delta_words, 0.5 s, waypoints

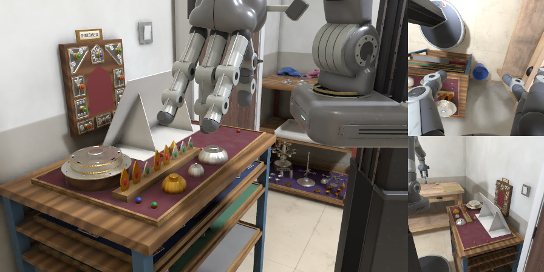R 35 135 518, -1 100 0, -44 0 -90, 123, tips 0 -76 176, 30 125 157, 0 70 178, -30 125 157. Base. Camera 486, 0 34 94, 100 0 0

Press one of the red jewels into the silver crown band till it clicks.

R left 56 away 130 tipaway 1 cw 34 tipleft 1 close 35t500514500i500500500m500477499r500500500 B500500500
